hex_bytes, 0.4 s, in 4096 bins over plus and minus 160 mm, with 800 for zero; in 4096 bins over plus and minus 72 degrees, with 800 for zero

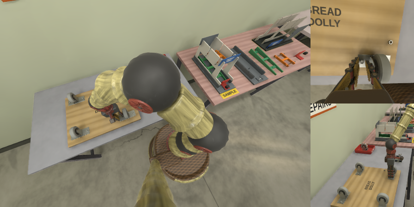R -261 734 239, 7 100 4, 88 -8 47, 21. Camera 800, 0 91 43, 100 0 0

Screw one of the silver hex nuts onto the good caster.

8047FC80080A802264D7A
